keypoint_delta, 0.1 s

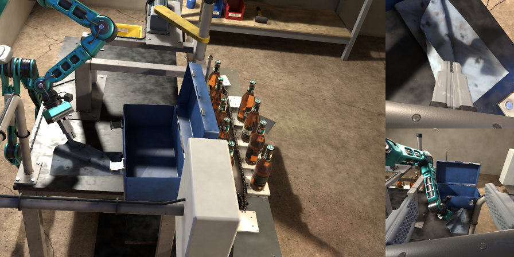R -752 650 1176, 99 7 13, 15 -26 -95, 94. L -297 1095 1193, 53 75 -41, -61 -1 -79, 2. Camera 1177, 9 64 76, 99 -14 0

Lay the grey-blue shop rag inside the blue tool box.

R500500500 L503500493468496470482496468
